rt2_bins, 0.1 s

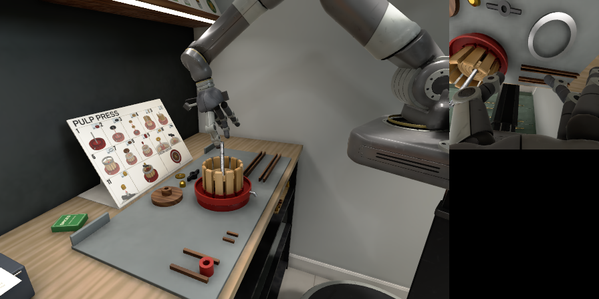R 557 240 161, -24 -16 -96, 54 -84 1, 82, tips 0 -52 177, 30 123 158, 0 52 179, -30 123 159. Base. Camera -89 778 429, 71 -61 -35, -65 -76 -2

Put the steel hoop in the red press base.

0 135 122 124 133 123 138 35 128 121 128 128 128 128 128 134 128 128 127 128 128 128 128
